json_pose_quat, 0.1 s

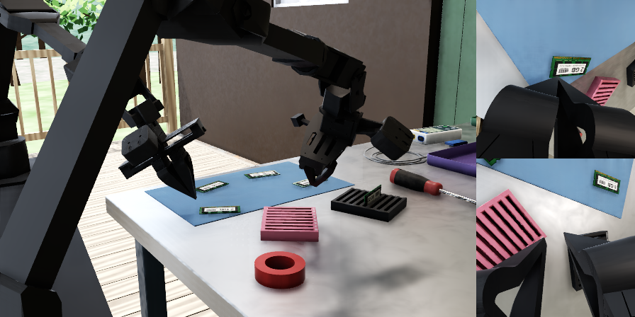R 533 -122 69, 14 46 -88, 75 53 40, 22. L 357 -10 36, 43 -23 -87, 77 -40 49, 0. Camera 101 -770 313, 40 88 -26, 91 -42 -2
{"right": {"position": [0.533, -0.122, 0.069], "rotation": [0.037, -0.417, -0.875, -0.244], "gripper": 0.022}, "left": {"position": [0.357, -0.010, 0.036], "rotation": [0.220, 0.826, 0.502, 0.130], "gripper": 0.000}}

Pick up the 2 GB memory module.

{"right": {"position": [0.514, -0.117, 0.065], "rotation": [0.112, -0.548, -0.792, -0.245]}}
